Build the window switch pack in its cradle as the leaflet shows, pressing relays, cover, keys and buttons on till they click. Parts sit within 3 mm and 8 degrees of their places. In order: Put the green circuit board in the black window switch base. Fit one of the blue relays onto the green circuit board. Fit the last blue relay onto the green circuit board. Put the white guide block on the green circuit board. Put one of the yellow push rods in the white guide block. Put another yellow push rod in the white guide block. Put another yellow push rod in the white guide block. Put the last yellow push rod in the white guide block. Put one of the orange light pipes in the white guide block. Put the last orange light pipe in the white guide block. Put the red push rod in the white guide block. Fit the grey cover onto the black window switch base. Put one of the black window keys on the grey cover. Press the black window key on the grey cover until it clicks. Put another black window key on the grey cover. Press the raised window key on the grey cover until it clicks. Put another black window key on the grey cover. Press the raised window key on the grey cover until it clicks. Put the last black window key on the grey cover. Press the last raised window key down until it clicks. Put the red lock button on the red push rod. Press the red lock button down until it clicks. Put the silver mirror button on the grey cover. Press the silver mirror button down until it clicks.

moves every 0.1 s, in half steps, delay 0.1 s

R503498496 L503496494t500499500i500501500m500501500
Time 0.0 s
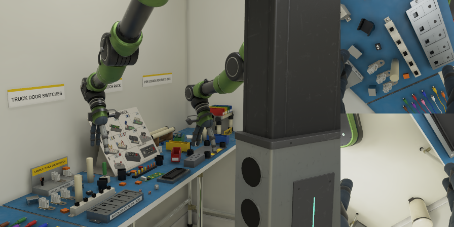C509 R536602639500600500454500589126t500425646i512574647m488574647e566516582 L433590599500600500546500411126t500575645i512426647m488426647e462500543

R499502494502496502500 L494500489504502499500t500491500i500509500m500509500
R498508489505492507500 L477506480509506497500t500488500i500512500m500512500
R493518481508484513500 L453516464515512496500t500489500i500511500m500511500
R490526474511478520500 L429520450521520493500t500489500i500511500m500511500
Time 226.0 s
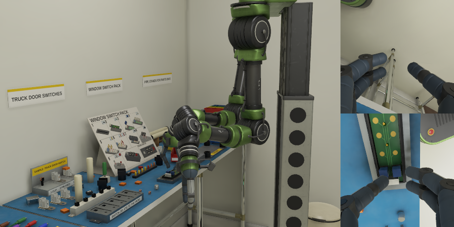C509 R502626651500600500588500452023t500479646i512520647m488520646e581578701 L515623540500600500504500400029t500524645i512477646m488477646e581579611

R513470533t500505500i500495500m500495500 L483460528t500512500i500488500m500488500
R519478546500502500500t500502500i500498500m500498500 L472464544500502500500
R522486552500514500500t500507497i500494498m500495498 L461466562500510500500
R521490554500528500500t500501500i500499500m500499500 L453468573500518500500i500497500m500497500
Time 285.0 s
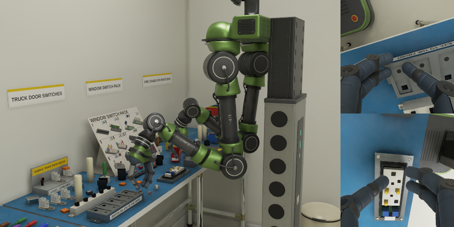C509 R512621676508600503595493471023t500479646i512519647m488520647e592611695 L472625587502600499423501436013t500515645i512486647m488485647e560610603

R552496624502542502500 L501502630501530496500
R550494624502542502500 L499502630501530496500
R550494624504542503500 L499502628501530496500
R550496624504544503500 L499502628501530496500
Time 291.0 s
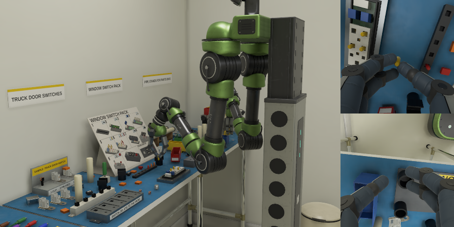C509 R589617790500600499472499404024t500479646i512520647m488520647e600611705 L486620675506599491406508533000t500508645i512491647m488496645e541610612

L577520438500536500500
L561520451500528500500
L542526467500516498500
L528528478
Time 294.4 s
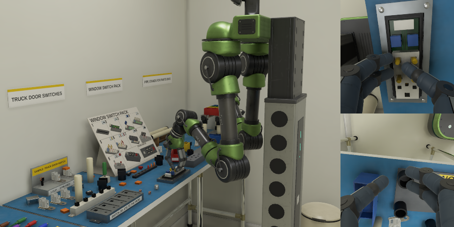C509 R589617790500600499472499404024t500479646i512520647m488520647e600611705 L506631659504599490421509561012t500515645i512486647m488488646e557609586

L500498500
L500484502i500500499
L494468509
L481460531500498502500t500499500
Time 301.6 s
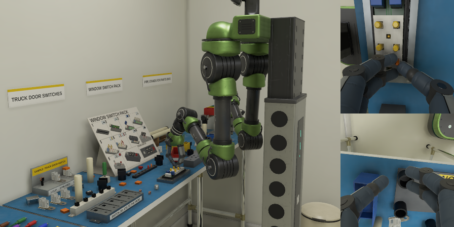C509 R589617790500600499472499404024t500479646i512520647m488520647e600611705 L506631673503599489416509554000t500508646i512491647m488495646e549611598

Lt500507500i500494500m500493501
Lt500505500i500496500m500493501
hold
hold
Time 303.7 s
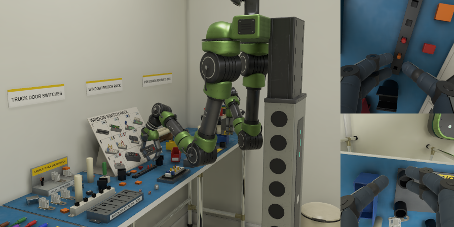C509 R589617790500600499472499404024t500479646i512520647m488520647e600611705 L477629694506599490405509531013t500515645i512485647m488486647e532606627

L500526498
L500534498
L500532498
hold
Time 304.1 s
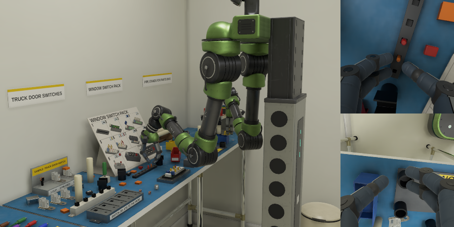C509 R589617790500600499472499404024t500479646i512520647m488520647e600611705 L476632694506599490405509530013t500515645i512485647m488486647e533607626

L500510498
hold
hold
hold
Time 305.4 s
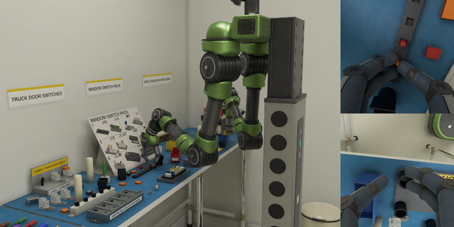C509 R589617790500600499472499404024t500479646i512520647m488520647e600611705 L476636694506599490405509530000t500508646i512492647m488494647e533607625

L503482496t500495498i500506498m500503499
L507468495
L518460487500504500500
L537462476500506500500
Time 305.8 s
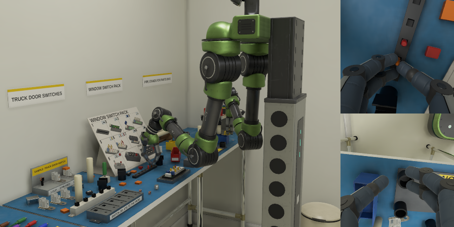C509 R589617790500600499472499404024t500479646i512520647m488520647e600611705 L477634694506599490405509530000t500508645i512492647m488495646e533607626

L557462461500512500500
L573464449500516500500
L585464443500520498500
L589466440500520498500
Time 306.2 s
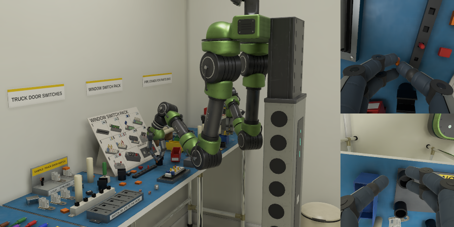C509 R589617790500600499472499404024t500479646i512520647m488520647e600611705 L485627688505599490407508536000t500507645i512492647m488496645e537609620

L593472439500520498500
L594482437500520500500
L585502443498518500500
L571520451498514498500
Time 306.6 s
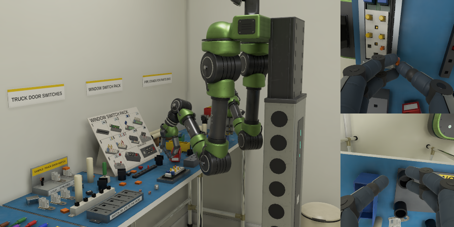C509 R589617790500600499472499404024t500479646i512520647m488520647e600611705 L502621677504599490412508547000t500507645i512492647m488496645e545611608

L548530468498510498500
L528532480
L512522492
hold
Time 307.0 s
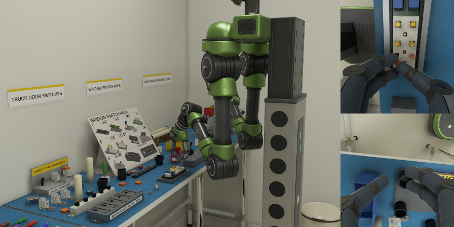C509 R589617790500600499472499404024t500479646i512520647m488520647e600611705 L512626671503599489416509554000t500507645i512492647m488496645e550611597

hold
hold
L500500498
L500502498
L500504498
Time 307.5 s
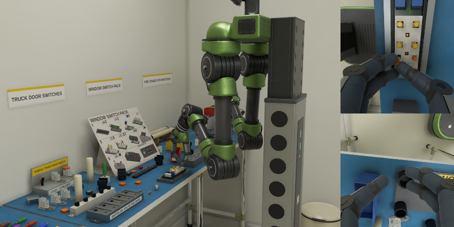C509 R589617790500600499472499404024t500479646i512520647m488520647e600611705 L512627671504599489416509554000t500507645i512492647m488496645e550611596

L500506498t500497499i500507497
L500508498
L500508498
hold
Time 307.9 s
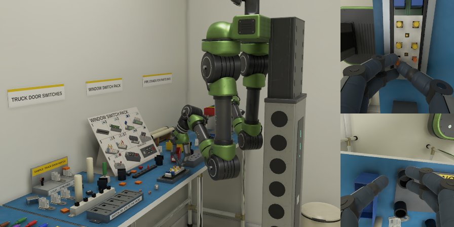C509 R589617790500600499472499404024t500479646i512520647m488520647e600611705 L512628671504599489416509554000t500508645i512493647m488496645e550611595

L500504498
hold
L502504498
L502504498
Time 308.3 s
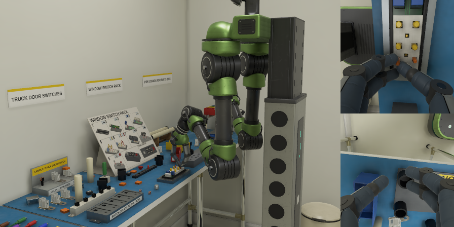C509 R589617790500600499472499404024t500479646i512520647m488520647e600611705 L512629671504599489416509554000t500508645i512493647m488496645e550611595

L502508498
L500508498
L500506498
hold
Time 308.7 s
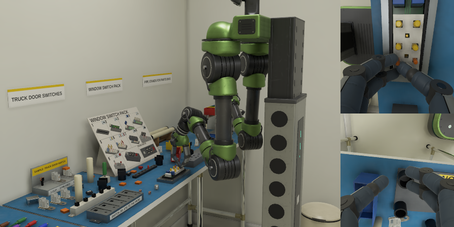C509 R589617790500600499472499404024t500479646i512520647m488520647e600611705 L512631671504599489416509554000t500508645i512493647m488496645e551611594

hold
hold
hold
hold
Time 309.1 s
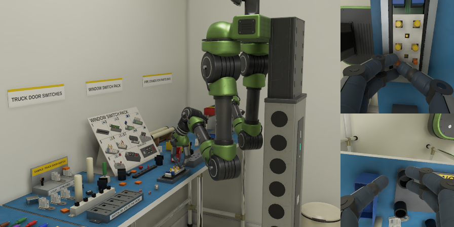C509 R589617790500600499472499404024t500479646i512520647m488520647e600611705 L512631671504599489416509554000t500508645i512493647m488496645e551611594

hold
hold
hold
hold
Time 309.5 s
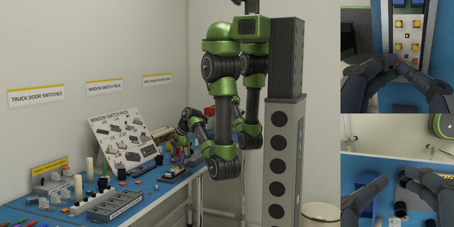C509 R589617790500600499472499404024t500479646i512520647m488520647e600611705 L512631671504599489416509554000t500508645i512493647m488496645e551611594

hold
hold
hold
hold
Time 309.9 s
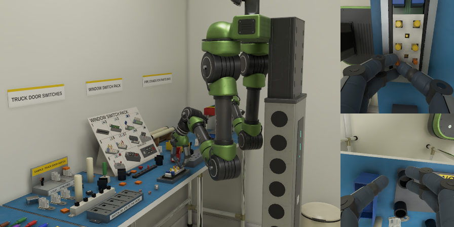C509 R589617790500600499472499404024t500479646i512520647m488520647e600611705 L512631671504599489416509554000t500508645i512493647m488496645e551611594

hold
hold
Lt500497499i500505498
Lt500499500i500502500
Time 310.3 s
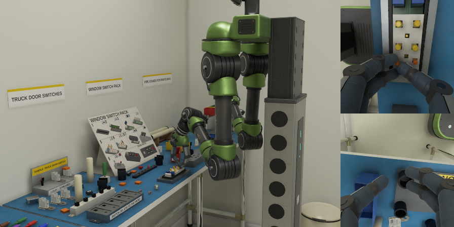C509 R589617790500600499472499404024t500479646i512520647m488520647e600611705 L512631671504599489416509554000t500508645i512493647m488496645e551611594

Lt500501500i500499500m500499500
Lt500502500i500498500m500497500
Lt500504500i500497499m500496500
Lt500505500i500496499m500495500
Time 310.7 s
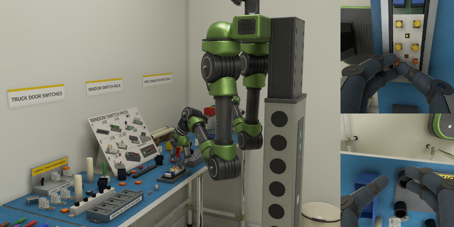C509 R589617790500600499472499404024t500479646i512520647m488520647e600611705 L512631671504599489416509554000t500508645i512491647m488496645e551611594

Lt500508501i500494500m500493501
Lt500508500i500496500m500493501
Lt500507500
Lt500506501
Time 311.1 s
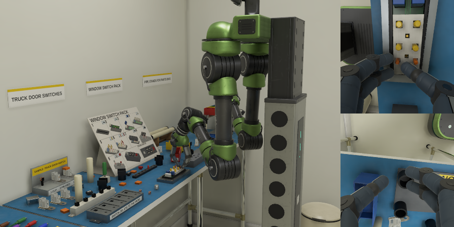C509 R589617790500600499472499404024t500479646i512520647m488520647e600611705 L512631671504599489416509554011t500515645i512486647m488488646e551611594

L500498498t500504501
L498484498
L492468501502498500500
L470460511502490500500t500498500
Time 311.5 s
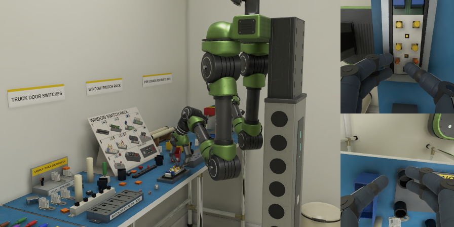C509 R589617790500600499472499404024t500479646i512520647m488520647e600611705 L512629671504599489416509554016t500519646i512485647m488486646e551611594

L445462523502482500500t500497500
L419478533500476500500t500497500
L404494539500472500500t500498500
L395508543500466500500
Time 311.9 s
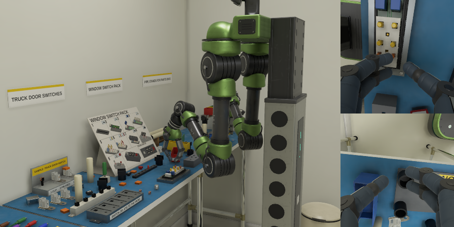C509 R589617790500600499472499404024t500479646i512520647m488520647e600611705 L501624675505599490411509544014t500517646i512485647m488486646e547611604

L393516545502462502500
L395518543502462502500
L404520539502466502500
L424516530502474502500
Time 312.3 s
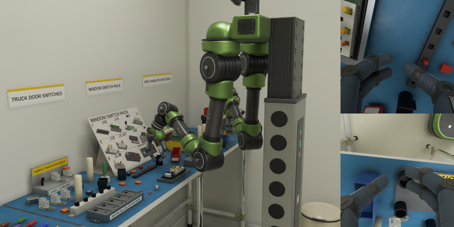C509 R589617790500600499472499404024t500479646i512520647m488520647e600611705 L484627683507599491404509525013t500516646i512485647m488486646e538609618

L446512521502482502500
L470506511
hold
hold
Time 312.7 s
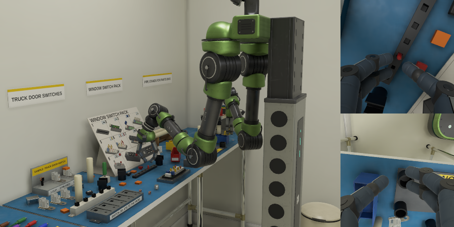C509 R589617790500600499472499404024t500479646i512520647m488520647e600611705 L473629688508599493401509513013t500516646i512485647m488486646e532607625

hold
L500512498
L500526500
L502534498
L502532498
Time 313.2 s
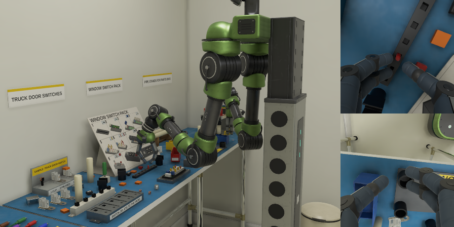C509 R589617790500600499472499404024t500479646i512520647m488520647e600611705 L473630688507599493401508513013t500516646i512485647m488486646e532607624

L502520498
L500508498
hold
L500500498
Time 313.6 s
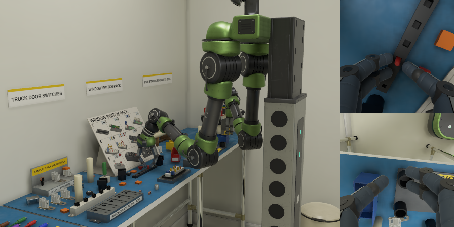C509 R589617790500600499472499404024t500479646i512520647m488520647e600611705 L473635688508599493401508513013t500516646i512485647m488486646e533607623

hold
Lt500496500i500504500m500503500
Lt500495500i500505500m500504500
Lt500495500i500505500m500504500
Lt500495500i500505500m500504500
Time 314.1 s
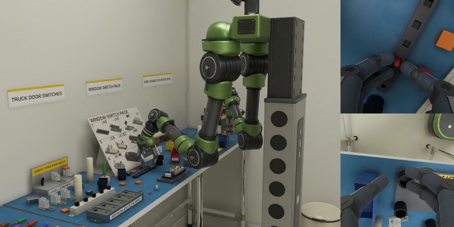C509 R589617790500600499472499404024t500479646i512520647m488520647e600611705 L473636688507599493401508513007t500512646i512489647m488489646e533607623

Lt500495500i500505500m500504500
Lt500499500i500501500m500504500
Lm500505500
Lt500496498i500504498m500501499
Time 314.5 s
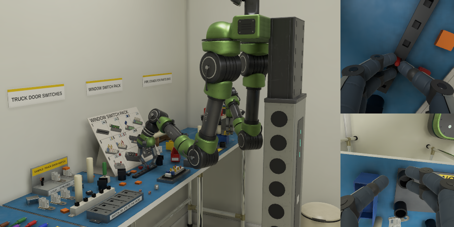C509 R589617790500600499472499404024t500479646i512520647m488520647e600611705 L473636688507599493401508513001t500510646i512490648m488493646e533607623

L502496498t500494498i500506498m500501499
L505482497t500494498
L513468494
L533462487500504500500
